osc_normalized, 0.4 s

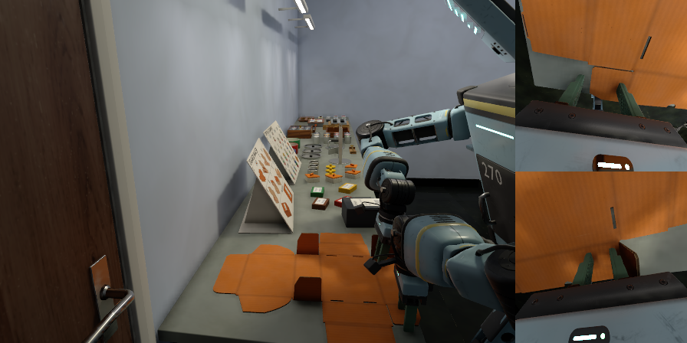R 349 -96 16, 17 0 -99, 0 -100 0, 30. L 339 151 14, 0 -6 -100, -7 -100 6, 60. Base. Camera 558 873 552, 14 -95 -27, -99 -13 -4

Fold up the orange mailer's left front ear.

[0.000, 0.000, 0.000, 0.000, 0.000, 0.000, 0.45, -0.005, -0.105, 0.024, -0.005, -0.158, 0.012, -0.08, 0.000, 0.001, 0.001]
